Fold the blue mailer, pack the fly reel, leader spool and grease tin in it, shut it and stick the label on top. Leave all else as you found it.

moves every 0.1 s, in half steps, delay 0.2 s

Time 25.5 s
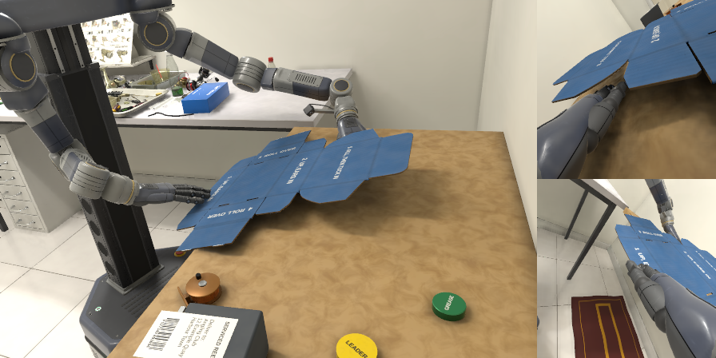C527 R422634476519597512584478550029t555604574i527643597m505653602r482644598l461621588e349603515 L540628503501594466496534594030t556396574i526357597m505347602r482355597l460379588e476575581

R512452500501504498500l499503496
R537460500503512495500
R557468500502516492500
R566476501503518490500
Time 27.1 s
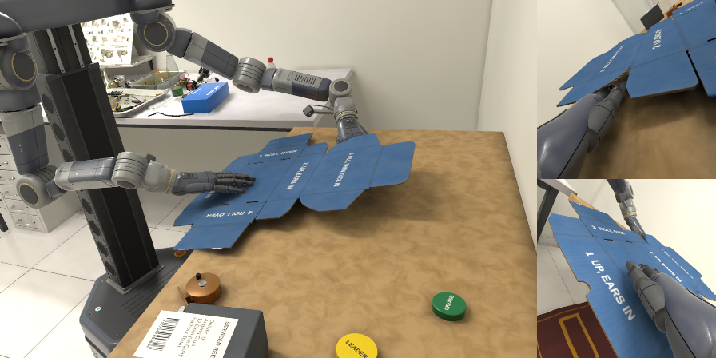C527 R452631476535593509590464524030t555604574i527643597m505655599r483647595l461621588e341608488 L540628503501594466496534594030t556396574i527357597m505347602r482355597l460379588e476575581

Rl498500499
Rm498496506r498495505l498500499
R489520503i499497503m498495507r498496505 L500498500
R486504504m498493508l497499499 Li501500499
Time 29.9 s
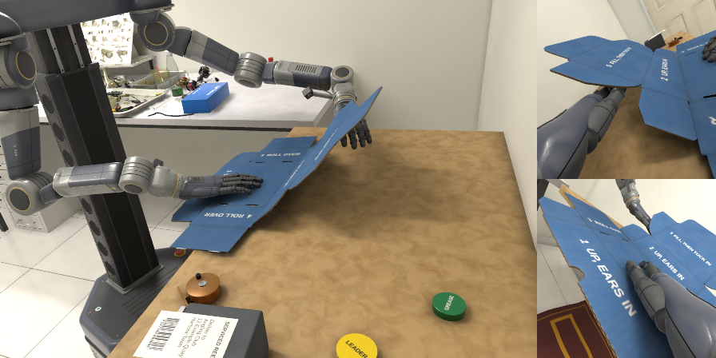C527 R457632474537592507590462521033t555604574i527647591m504658595r482649592l459624581e340607476 L533613501485590459496541591030t553396576i527356597m505347602r482355597l461379588e477572583

Ri500496505m501487514r500491511l501499503 L394432532514502545500e475498564
Rt500499501i500496506m501486515r500490511 L381446536520500539500t503501499e465502570
Ri500496506m501484516l500500499 L377468538524498530500t505502500e459504569
Rt500499501i500496506r500489511l500499501 L381494536529498518500t506502500e456506562
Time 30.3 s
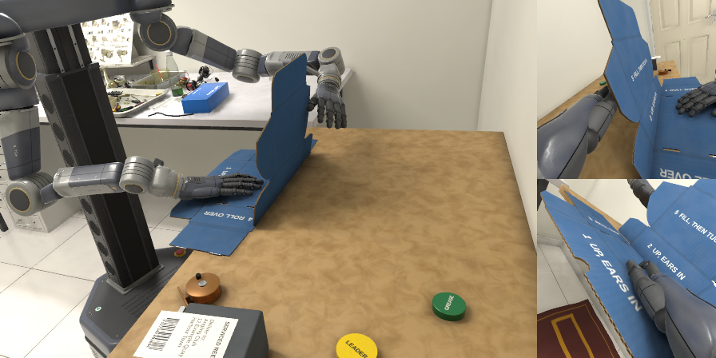C527 R457632474537593507590462521031t555604573i527645592m504657598r482648594l460624584e340607476 L514597506456582464484532593028t552394573i527356597m505347602r482355597l461379588e474571595

Rt501499501i500496506m501484516r500489511l500499501 L395518528530500508500t504502501e463502550
Rt502499501m501484516 L412538517532500495500t503502501e473496535
Ri500495506m501483516r501489511l500500499 L443540502543510485500e520466505
Ri500495506 L482530487558528478500e586418454
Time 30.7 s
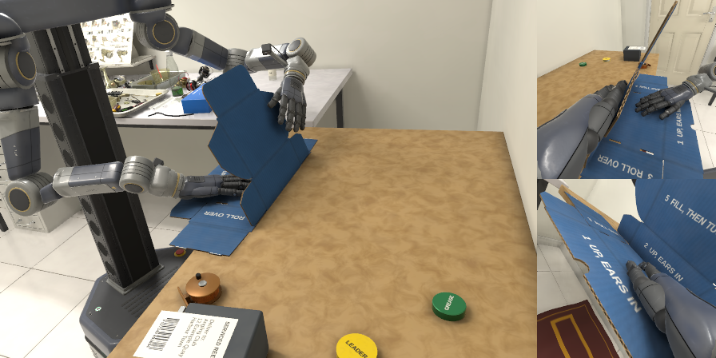C527 R457632474537592507590462521031t555604574i527645594m504655599r482646596l460622586e340607476 L488595515444580479478510597030t557396573i527356597m505347602r482355597l461379588e465572609

Rt499500500i500495506l500501498 L508518482559538473500t500501501
Rt499501500i500495506m502483516r501489511 L512510491540538474500t498499501
Ri500495507l500501497 L502508504523530483500i500501501l499498497
Ri500494507m501483516l500501497 L494514506514520492500t498499500m500503504
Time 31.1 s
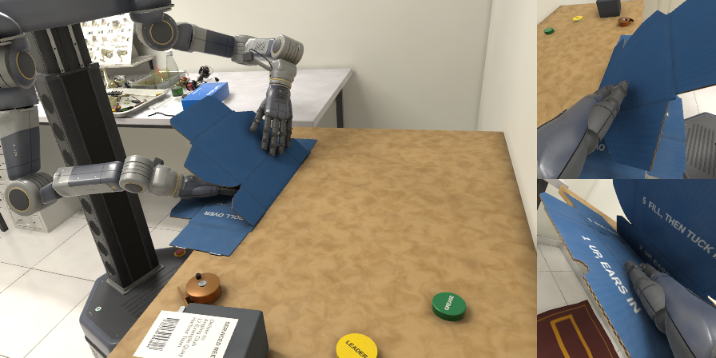C527 R457632474538592507590462521031t557603575i527644595m504655600r482645597l460622587e340607476 L483602515458588519493475597032t558397574i527355595m505345600r482355597l461379588e477559602

Ri500495506m501482516l500502496 L493516505509512496500i501504505
Ri500493507l499503495 L491516504507510499500i501504505m501505506
Ri500494506l499503494 L490516501511508501500i501505506m501507508
Rm502482516 L490514501m502508509
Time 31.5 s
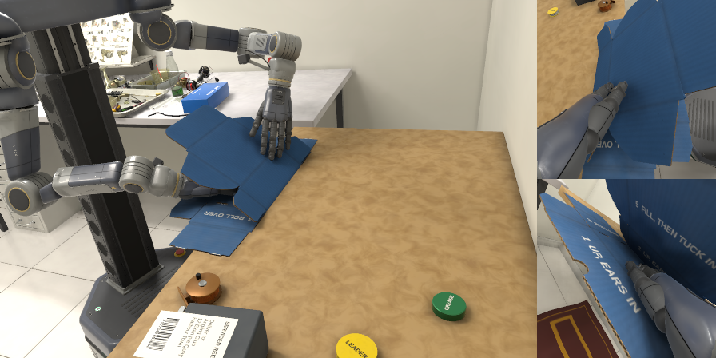C527 R457632474538592508590461521030t556604575i527644596m504654601r482645597l460622587e340607476 L485602516470590531503469595034t556396574i526352591m503342597r482355597l461380588e480555598

Rl500501498 Li502506507m502507508
Li502508509
L491514504i502508509m503509510
Rm502482517 L493510501503494511500i502508510m503509510
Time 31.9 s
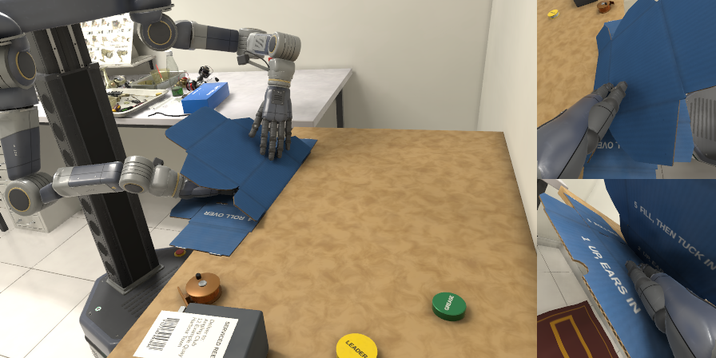C527 R457631474538592508590461521030t556604575i527644596m504654601r482645598l460623586e340607476 L485602516471591530503469595033t556396574i526353592m503343597r482355597l461380588e480555598

L495502493491472525500i502508510m503509511
Rl500500499 L499488497470464533500i501507508m502507509e458550538
Rl500501498 L505472512446468534500m500506507e424574558
Ri500494507 L523460513440478526500m499501501e430572539
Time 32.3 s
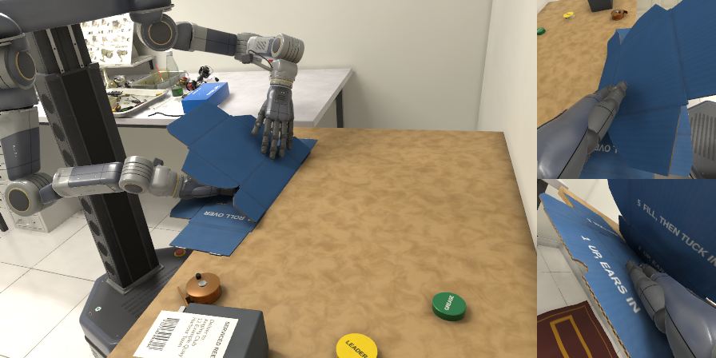C527 R457632474538592508590461521030t556604575i527644596m504654601r482645597l460622587e340607476 L484602515461590522496475597029t556396574i528357598m506348603r482355597l461380588e478559600

Rr501490510l499502497 L549460498453490517500i500501500m499496496e474540497
Rm502482516 L573470481468498507500i499497497m499495494e517510466
Ri500494506l499502496 L583484471477502496500i499495495m499496495e535496455
Rl499502496 L581498470479502488500i499495495e536494453
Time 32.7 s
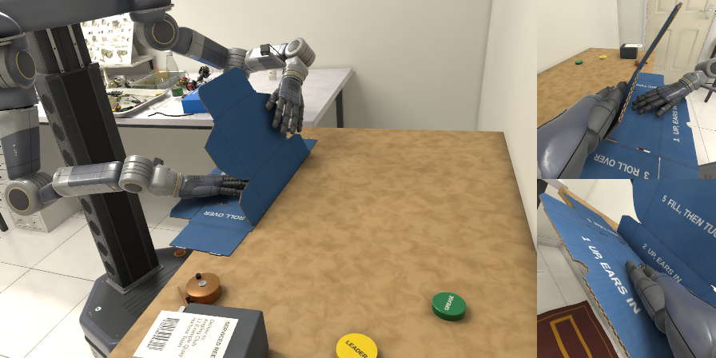C527 R457631474538592508590461521030t556604575i527644597m504654602r482645598l460621587e340607476 L491594514443579478481513597025t556396574i528362602m505349606r482355597l460379588e466572607

Rm501481516l499502495 L571508471482502487500
Rl500500498 L562516475485500487500
Rl500500499 L558522478489500482500
Rl500500501 L555526480493498480500
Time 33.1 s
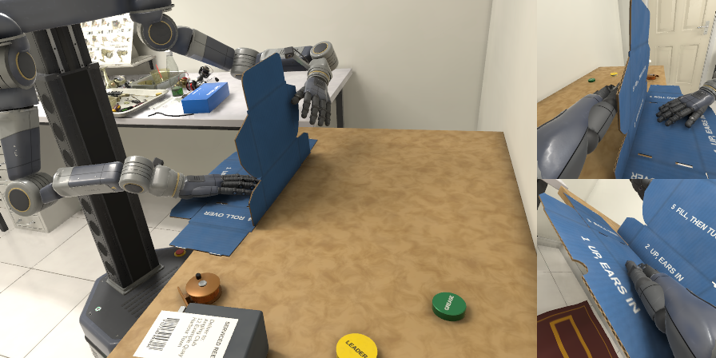C527 R457631474538592508590461521030t556604575i527644597m504654602r483645598l460623585e340607476 L508594507448579467484529594029t556396574i527357597m504347602r482355597l460379588e473571597

Rl500500501 L548530481494498478500
L543532485494498478500
Rm501481517 L540532486496498479500e509496475
Rr501491509 L529524489497500485500e508494482
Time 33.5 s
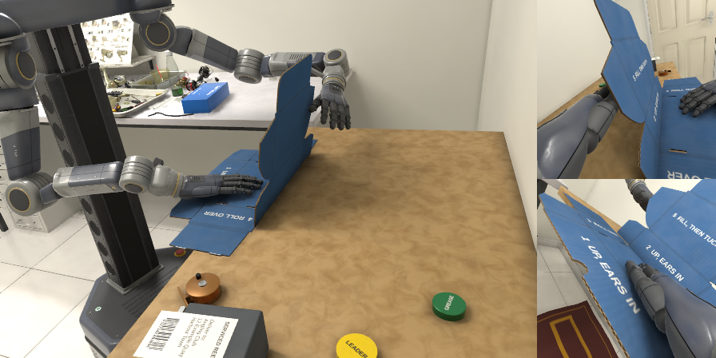C527 R457631474538592508590461521030t556604575i527644597m504653601r482645598l460623585e340607476 L519599503459583462488536592030t556396574i527357597m504347602r482355597l460379588e477571589

Ri499494507 L512512495498500492500e505498491
L501502498
hold
Ri499494506
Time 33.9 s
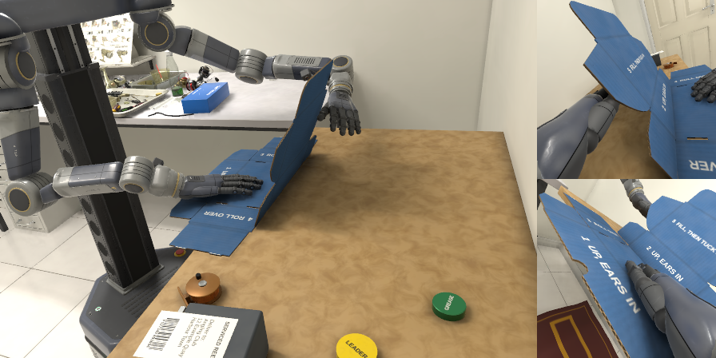C527 R457631474538592508590461521030t556604575i527644597m504654601r483645598l460622586e340607476 L526604501468586459491540591030t556396574i527357597m504347602r482355597l460379588e478570585

hold
hold
L499500497
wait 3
R487512502m502480518 L529496535
R487492502i499494507 L558492572
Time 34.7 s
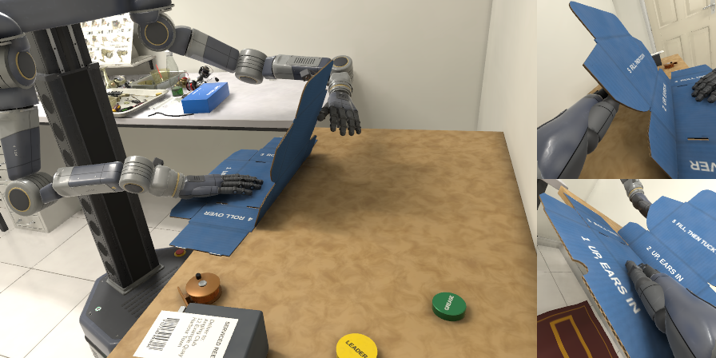C527 R457631474538592508590461521030t556604575i527644597m504654601r482645598l460622586e340607476 L526604501468586459491540591030t556396574i527357597m504347602r482355597l460379588e478570585

R488478500r501492507 L562484590
R486472501i500497503m502483514r501494505e507492467 L547478588501502498500
R465476501i501503496m501486511r500501499e492502518 L528472576505506491500
R443482500502498504500i501505494m500491506r499508493e492514603 L513470562510512483500
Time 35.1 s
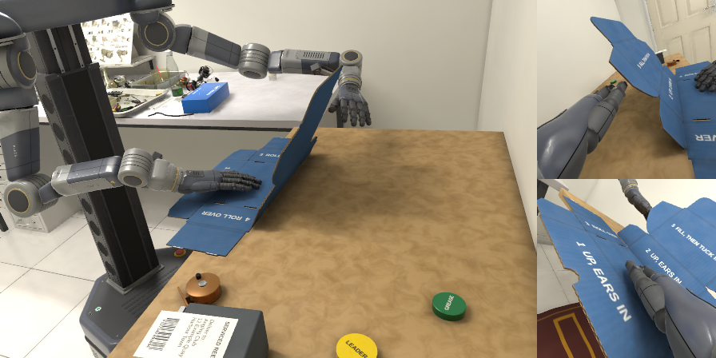C527 R457628474534594508591465521024t556604575i526638603m505646610r483638605l460622586e341606473 L536603513468585459491540591030t556396574i527357597m504347602r482355597l460379588e481565583

R431482500504498500500i500505494m500496502e515510669 L501466558513518473500
R422478500504498500500i500503497m499501499r499506494e534490675 L483454559516524463500
R412480501506498501500m499513490e532476638 L466444561520530456500e478478584
R410478497506498501500m499514488e524474596 L450438559524532454500e468474590
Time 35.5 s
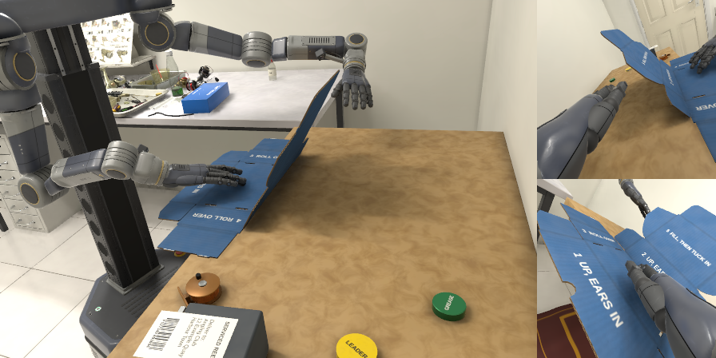C527 R447623474533594509591466521019t556604575i527642598m506634619r483643600l460622586e342608494 L541597528476591467504535594030t556396574i527357597m504347602r482355597l460379588e484557587

R410480497504496500500m499512490 L437434554523532455500e462476584
R436486499504498500500m499509491 L449450538515522469500e469484558
R472494500 L475478516505510487500
Rm500502497
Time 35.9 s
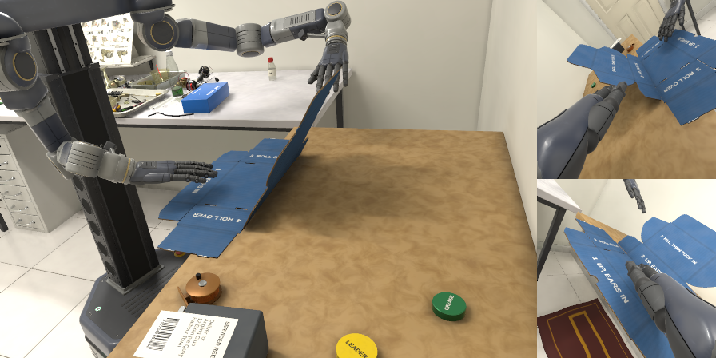C527 R429618474534593514591464522027t556604575i527644597m505648607r482645598l460622586e348602518 L532584542503599485534513593030t556396574i527357597m504347602r482355597l460379588e477552606

R498500499
Ll500500499
Lt505504502i500503503m500501501
Lt520524515i498510511m500509508r501503504l500500499
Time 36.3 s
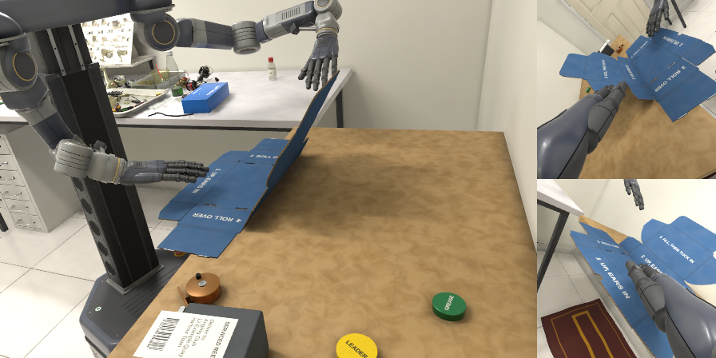C527 R426618474533593515591464521029t556604575i527644597m504653602r482645598l460622586e348602520 L530582545508599487538509592030t556396574i527357597m504347602r482355597l460379588e475552610

Lt519553533i496524520m500520516r502510510l502500500
Lt493579545i495532523m500538520r504527520l506506506
Lt448589535m500530513r504533520l509511510
Lt447565518i498515508m500521507l507508507
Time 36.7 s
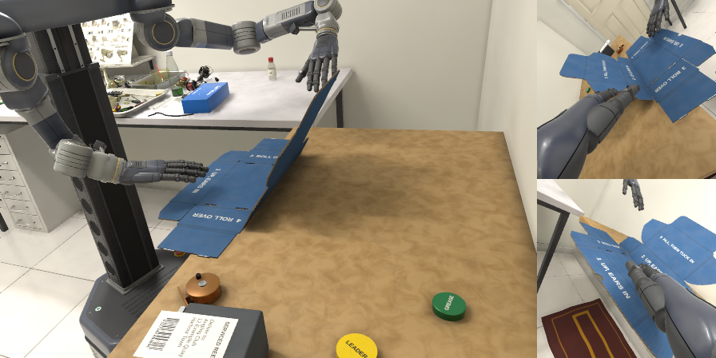C527 R425617474533593515591465521029t556604575i527644597m504653602r482645598l460622586e348602520 L530582545508599487538509592042t574419589i525367608m504357611r483359602l461382591e475552610

Lt461533502m500511502r501513505
Lt484515497l502504503
Lt491507498
hold
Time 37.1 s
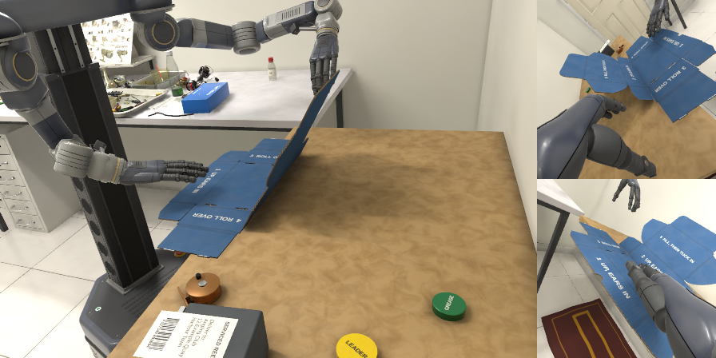C527 R425617474533593515591465521029t556604575i527644597m504653602r482645598l460622586e348602520 L530582544508599487538509592096t524506625i521394624m504390625r487392621l470393600e475552609

B499498506
B495494519
B491489537
B487484552
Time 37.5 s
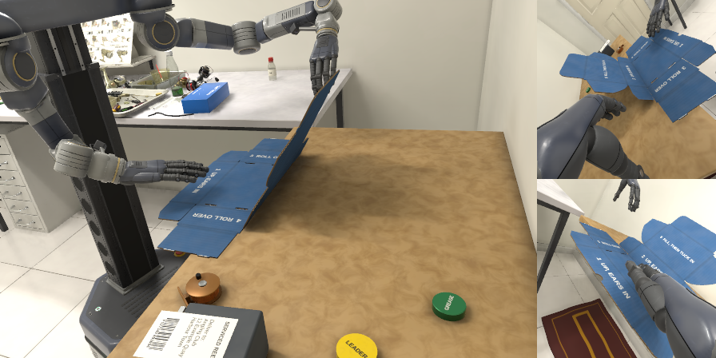C527 R426618475533593515591465522029t556604575i527644597m504653602r482645598l460622586e348602520 L530582545508599487538509592096t515513623i521394624m504393625r487393622l472395602e474552610

B485481561
B485480562
B486482557
B489485547
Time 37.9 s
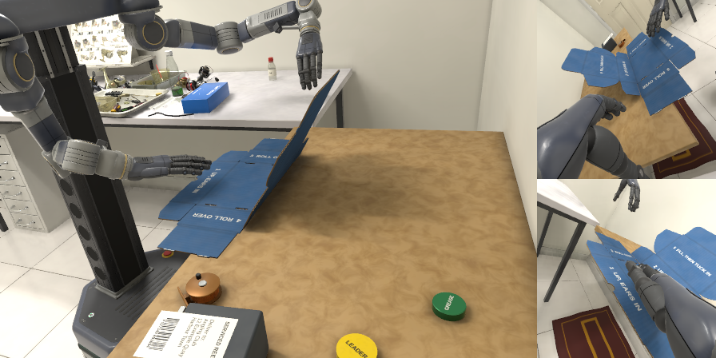C527 R426617482530593520587464535029t556604575i527644597m504653602r482645598l460622586e343601516 L519582567510599488524509597096t515513623i521394624m504393625r487393622l472395602e455552623

B493490532
hold
hold
hold
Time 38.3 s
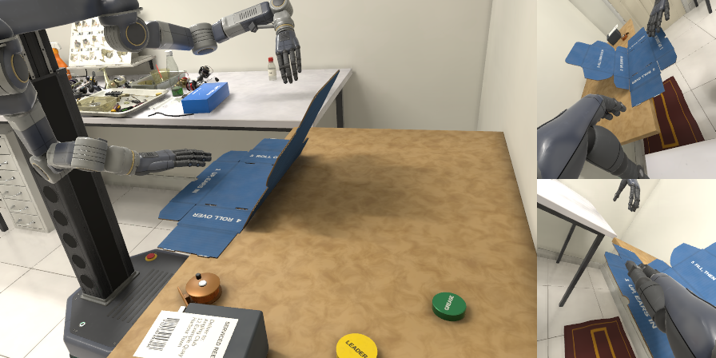C527 R426617489527593524581464546029t556604575i527644597m504653602r482645598l460622586e339602511 L507582586512599489511509599096t515513623i521394624m504393625r487393622l472395602e435552633

hold
hold
hold
hold
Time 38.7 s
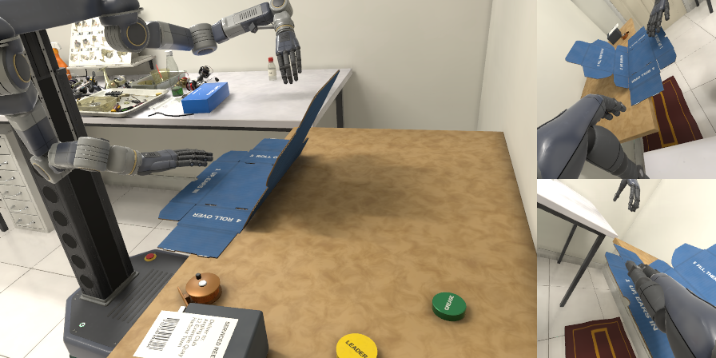C527 R427618490527593524581465547029t556604575i527644597m504653602r482645598l460622586e339602511 L507582587511599489510509599096t515513623i521394624m504393625r487393622l472395602e435552633

hold
hold
Re489504487
Re480508475
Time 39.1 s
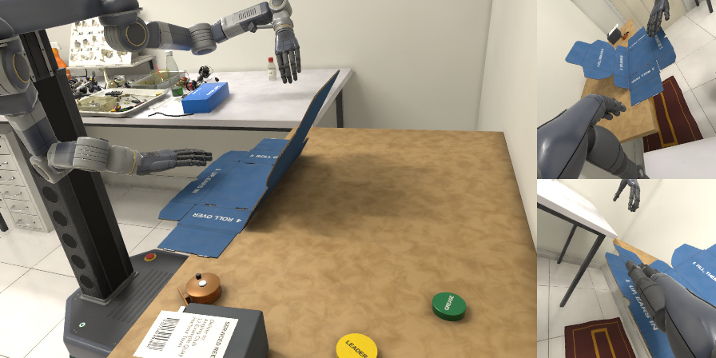C527 R427617490527593524581465547029t556604575i527644597m504653602r482645598l460622586e339602511 L506582587511599490510509599096t515513623i521394624m504393625r487393622l472395602e435552633

Re478510469
Re480508470
Re483506474
Re484506475
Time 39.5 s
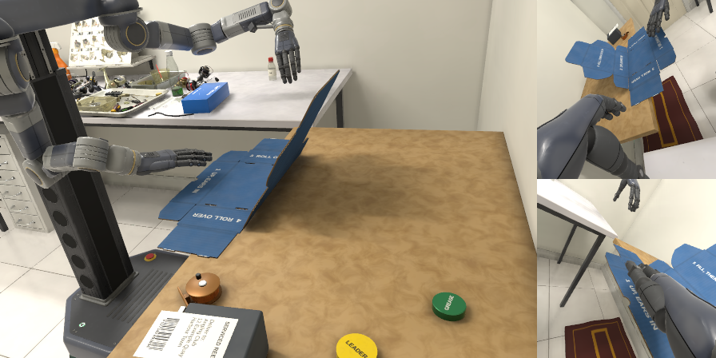C527 R426617490527593524581464547029t556604575i527644597m504653602r482645598l460622586e336603507 L506582587511599490510509599096t515513623i521394624m504393625r487393622l472395602e435552633

R496500500e485504478 L496498495
R482500504501498498500e484496500 L486498467501502498500
R466502508501496498500e483488527 L477498434503506499500
R457506510503494499500 L470500414503508499500
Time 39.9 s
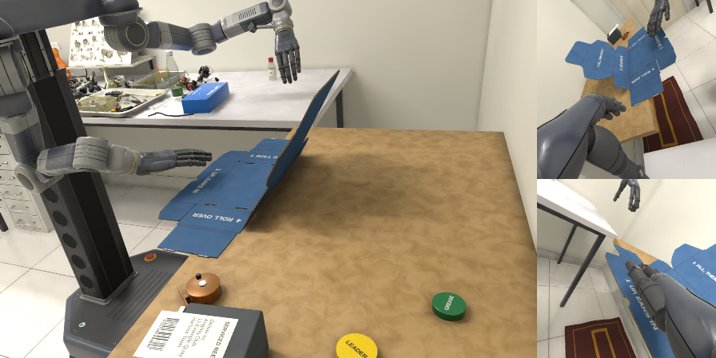C527 R426617490527593524581464547029t556604575i527644597m504653602r482645598l460622586e332604501 L506582587511599490510509599096t515513623i521394624m504393625r487393622l472395602e435552633

R459508511503494499500 L469500409503508499500
R459508511504494498500e472484521 L470502407503508499500e519504483
R461512512504494498500e466484511 L469502404503510499500e523498479
R463514509504494498500e469486506 L468504402504510498500e529500473
